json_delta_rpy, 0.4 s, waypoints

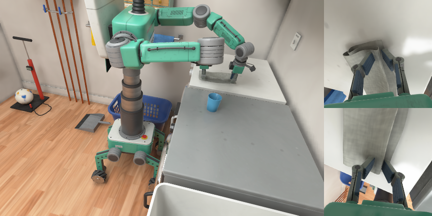R 441 65 874, 16 26 -95, -2 -96 -26, 18. L 619 62 872, 2 26 -96, -2 -96 -26, 18. Base. Camera 256 -1084 1455, -4 80 -60, 99 10 7

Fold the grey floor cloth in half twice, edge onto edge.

{"right": {"position": {"x": -0.1, "y": -8.5, "z": 3.9}, "rotation": {"roll": -4.8, "pitch": 0.2, "yaw": 0.0}, "grip": 0.47}, "left": {"position": {"x": -0.1, "y": -7.8, "z": 4.6}, "rotation": {"roll": -4.9, "pitch": 0.0, "yaw": 0.0}, "grip": 0.47}, "base": {"forward": -0.1, "left": 0.0, "turn_left": 0.0}}
